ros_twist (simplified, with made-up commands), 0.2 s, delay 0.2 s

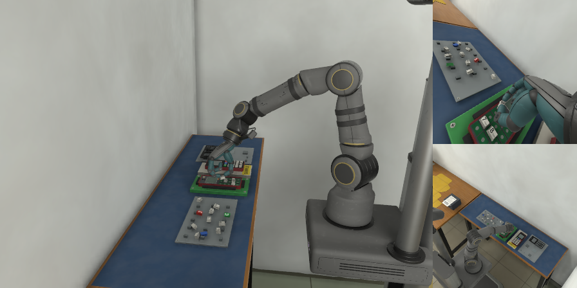R 446 5 43, -17 25 -95, 91 41 -6, 4, tips 14 26 90, 15 49 92, 6 36 57. Base. Camera 277 1026 538, 17 -92 -35, -98 -18 0

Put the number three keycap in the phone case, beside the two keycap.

twist: {linear: {x: -0.015, y: -0.061, z: -0.003}, angular: {x: 0.30, y: -0.11, z: 1.60}}
gripper: {position: 0.000}
thumb: {thumb_x: 0.000, thumb_y: 0.000, thumb_z: 0.000}
index: {index_x: 0.000, index_y: 0.000, index_z: 0.000}
middle: {middle_x: 0.000, middle_y: 0.000, middle_z: 0.000}
cmd_vel: {linear: {x: 0.000, y: 0.000}, angular: {z: 0.00}}
